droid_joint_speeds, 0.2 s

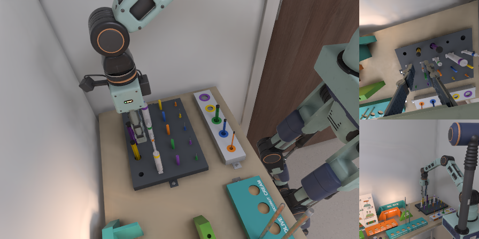R joints 2 52 14 72 -13 58 3, 640 61 127, -1 0 -100, 18 -98 0, 28. Torso joints 393. Base. Camera 538 466 608, -1 -67 -75, -99 9 -6

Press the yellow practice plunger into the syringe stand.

[-0.05, 0.35, -0.02, -0.57, -0.01, 0.22, -0.07, 0.80, 0.000, 0.000, 0.000, 0.00]
